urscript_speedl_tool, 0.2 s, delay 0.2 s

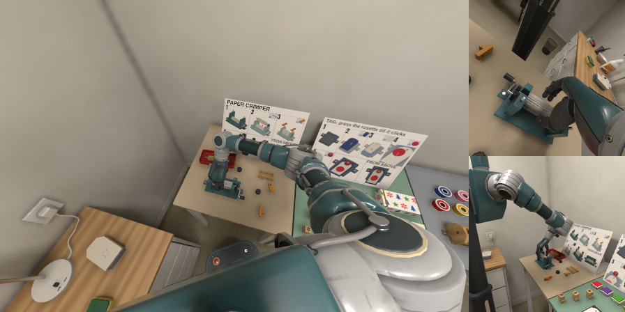R -58 708 302, 0 100 -1, -25 -1 -97, 40, tips 15 19 124, 24 74 125, 7 74 125, -10 40 63, -21 39 57. Base. Head -17 57. Camera 779, 0 84 54, 100 0 0

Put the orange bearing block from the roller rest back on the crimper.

speedl(in_tool([0.051, -0.013, -0.103, -0.03, 0.04, 0.26]), a=5)
rq_move(144)
set_thumb([0.000, 0.000, 0.000])
set_index([0.000, 0.000, 0.000])
set_middle([0.000, 0.000, 0.000])
set_ring([0.000, 0.000, 0.007])
set_little([0.000, 0.000, 0.000])
set_base([0.000, 0.000, 0.00])
set_head([0.00, 0.00])
